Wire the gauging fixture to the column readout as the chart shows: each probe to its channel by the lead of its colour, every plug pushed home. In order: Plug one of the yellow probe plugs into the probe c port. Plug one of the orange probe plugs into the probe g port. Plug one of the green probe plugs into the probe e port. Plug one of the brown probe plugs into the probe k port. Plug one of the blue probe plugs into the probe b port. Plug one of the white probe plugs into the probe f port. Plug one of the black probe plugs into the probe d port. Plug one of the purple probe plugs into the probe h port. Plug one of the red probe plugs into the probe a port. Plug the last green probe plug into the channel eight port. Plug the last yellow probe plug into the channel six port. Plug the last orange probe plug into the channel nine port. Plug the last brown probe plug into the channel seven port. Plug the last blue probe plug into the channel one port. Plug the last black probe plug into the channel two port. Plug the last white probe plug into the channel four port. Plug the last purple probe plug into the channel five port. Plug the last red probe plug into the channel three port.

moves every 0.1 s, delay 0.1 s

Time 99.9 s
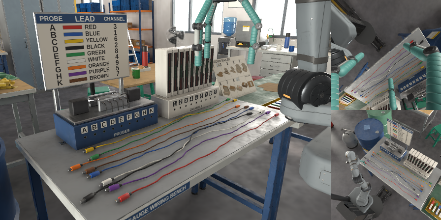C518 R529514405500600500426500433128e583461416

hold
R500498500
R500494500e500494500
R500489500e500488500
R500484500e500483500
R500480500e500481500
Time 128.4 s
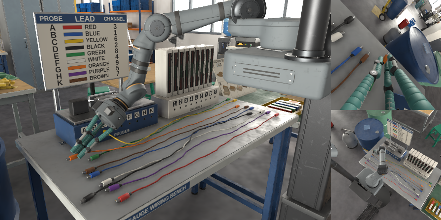C518 R426595446440559446456419461018e493497483

R502494503500503500500
R505488506500506500500
R511486510500511500500
R516487514499516500500
R522489520499520500500
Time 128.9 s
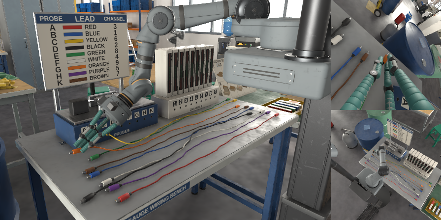C518 R429591450433559455451419467018e495491482

R526492525500522500500
R529495528500523500500
R531497529500523500500
R531499530500523500500e524498484
R532501531500523500500
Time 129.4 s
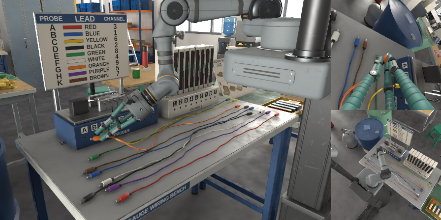C518 R444587465421559486441420490018e505484476

R533502532500523500500
R533503533500523500500
R532505534500523500500
R532506534500523500500
R531507534500524500500
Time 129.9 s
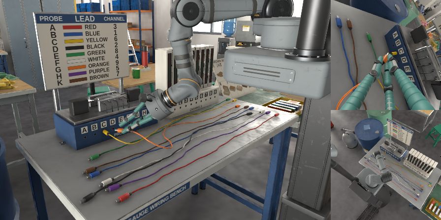C518 R463588483422560519442420515018e515484468

R529507534500524500500
R526508534501523500500
R524509535500523500500
R519510534500522500500
R512510532500519500500
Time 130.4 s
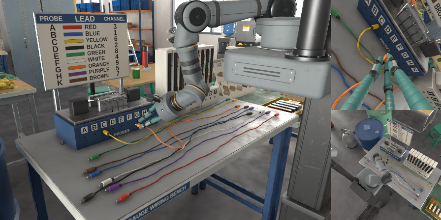C518 R478592502437560550454420538018e519488462

R503509530500513500500e489507512
R496508526500507499500
R492505520
R491502514
R494500506
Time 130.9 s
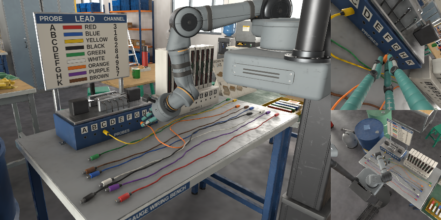C518 R477596516448560560460420545018e514492469

hold
hold
R500500500
hold
hold
R498500502
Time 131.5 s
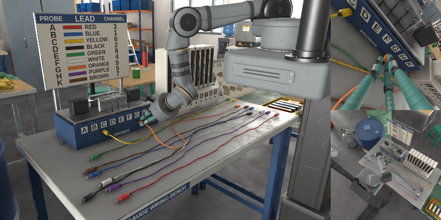C518 R476596517447560560460420545018e514492471

R497499503500501501500
R496499503
R496500504500500500500
R496500504
R496500504
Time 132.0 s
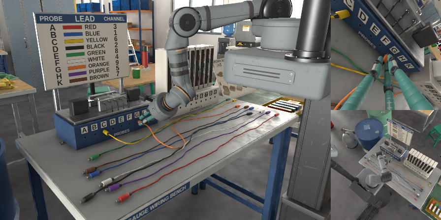C518 R475596518447560561461420545018e514492473

R495500506
R494500508
R493500509
R492500510
R493500509
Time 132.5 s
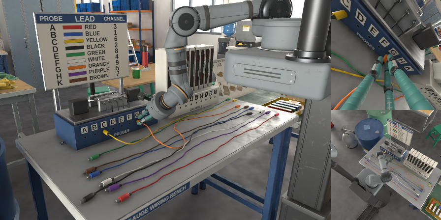C518 R473596520447560560460420546018e513492476

R495499506
R499499503
R502500499
R503500499
hold
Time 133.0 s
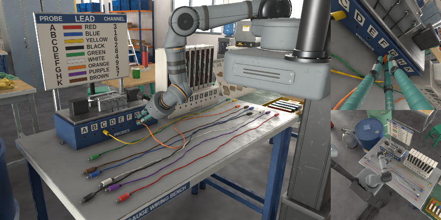C518 R472596520447560560461420546018e513492475

hold
hold
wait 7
R501499500
R501499501500500500514
R500500501500500500509
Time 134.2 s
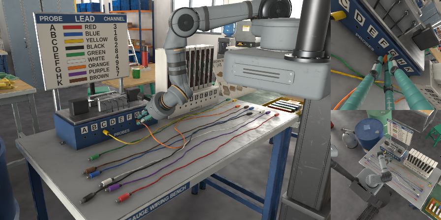C518 R473596520447560560461420545018e513492475

hold
R500500500
R501499498
R505493493
R510486487500499500500
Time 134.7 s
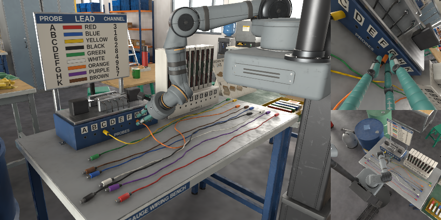C518 R473596520447560560461420545027e513492475

R511482482500493500500
R509481480501487500500
R504483481501481500500
R499488482500478500500
R495492484499476500500
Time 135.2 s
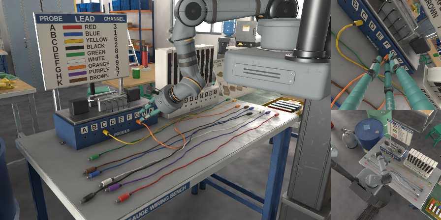C518 R477587511437559550453419537027e518483473

R492493484500475501500
R492495484500475501500
R491496484499476500500
R489498485499476500500
R487499484500475500500
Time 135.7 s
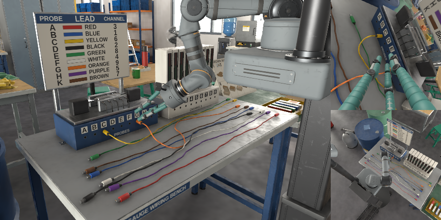C518 R473583502422559518442419514027e523480490

R486500484500475501500
R486500484499475501500
R485501484500475500500
R484502484500475500500
R483504483500475500500
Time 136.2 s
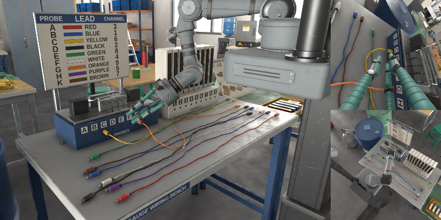C518 R466583493421558482443419487027e522480507

R482506483500476500500
R480508482500476500500
R479510481500476500500
R478513481501478500500
R478515480501481500500
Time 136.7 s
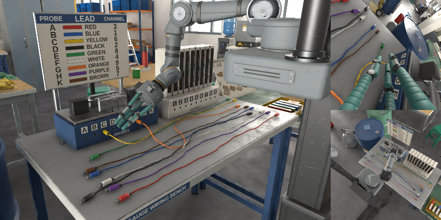C518 R455587483437558448455418464027e515486514

R480517480501487500500
R482518482501493500500
R487515486
R491511491
R496506497
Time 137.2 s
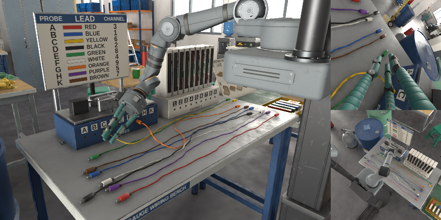C518 R445596473450558436464419454027e505499509

R499502499
hold
R500500500
R499501499
R496502494500501500500
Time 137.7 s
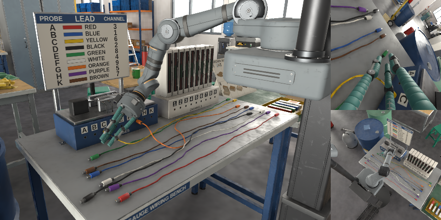C518 R444597472449558436464419454027e504500508

R492504488500502499500
R489508484500504499500
R487511484500505499500
R490512486500504500500e499511485
R493512491
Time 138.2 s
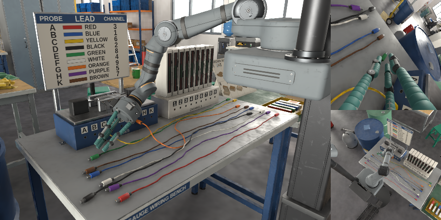C518 R439600466447559439461419456027e501503502

R497510496
R498508499500501500500
R499505500
R500502500501500500473
R500502501
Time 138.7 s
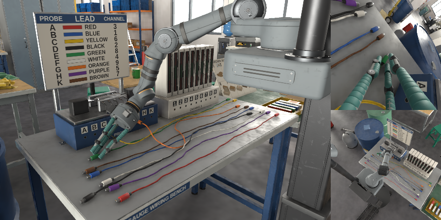C518 R437605463445558440460419457027e501508499

R500502502
hold
hold
hold
R500499500
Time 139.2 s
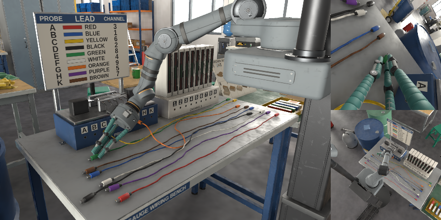C518 R437605464446559440460419456018e501508499

R500492500
R500484499
R500477498
R500477499499500500500
R500485499
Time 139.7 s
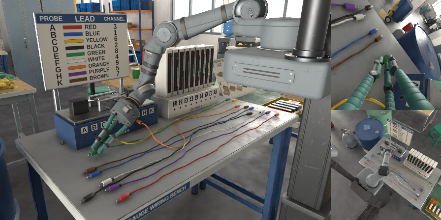C518 R437599464445559441460420456018e501501499

hold
hold
hold
hold
hold
R500494501500503500500
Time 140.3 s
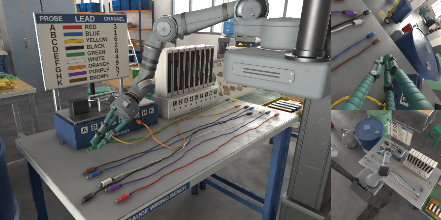C518 R437596463445559440460419457018e501498500

R502488503500507500500
R505486505500513500500
R509486507500517500500
R512489509500520500500
R514492511499523500500
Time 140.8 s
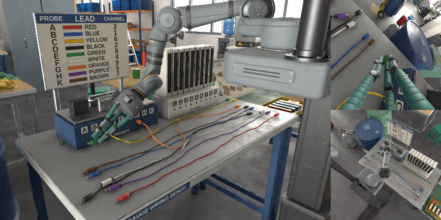C518 R439590466436559451453419464018e504489497

R515495513499524500500
R516497514500523500500
R516499514500524500500e518496471
R517500514500524500500
R518501514500524500500
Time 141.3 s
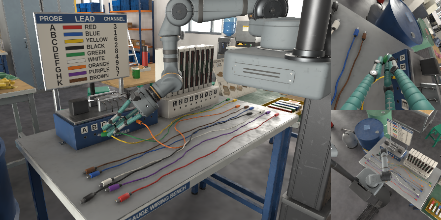C518 R448587473421559483442420488018e512484485

R517503515500524500500
R516504516500525500500
R516505517500525500500
R516506517500524500500
R515506517500524500500
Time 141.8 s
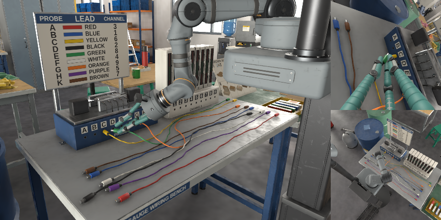C518 R458588482422560519442420515018e517485467

R513507517500524500500
R511509518500524500500
R507510519500523500500
R503510520500520500500
R496509521500514500500
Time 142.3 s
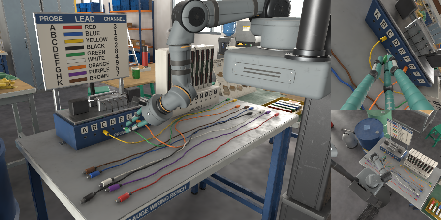C518 R465592492438560550454420538018e516489456

R491508521500508500500
R489505518500504500500
R490502513
R494500507
hold
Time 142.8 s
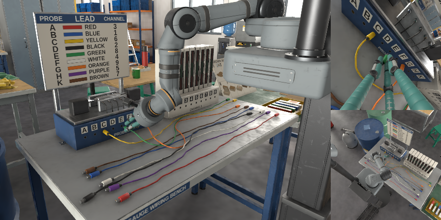C518 R461596502446560560460420544018e511493460

hold
hold
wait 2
R498501501
R496501503500501500500
R496500503
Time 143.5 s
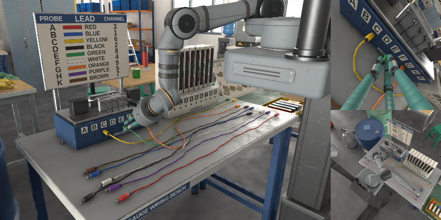C518 R460596503446560559460420544018e510493461

R496500503
R496499504
R496500505
R495500506
R494500507
